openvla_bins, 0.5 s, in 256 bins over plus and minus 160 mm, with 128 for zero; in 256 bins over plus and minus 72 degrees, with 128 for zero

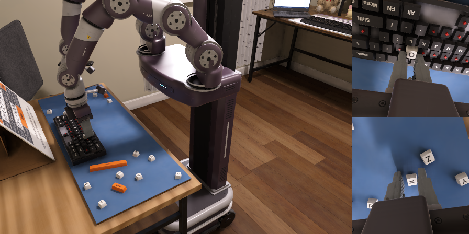R -456 -91 1272, -9 85 51, -24 -52 82, 25. L -309 52 1012, 9 81 58, -52 -46 72, 14. Base. Camera 1399, -1 -84 -54

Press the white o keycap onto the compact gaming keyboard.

128 130 129 128 128 128 68 128 127 128 128 129 128 33 128 128 128
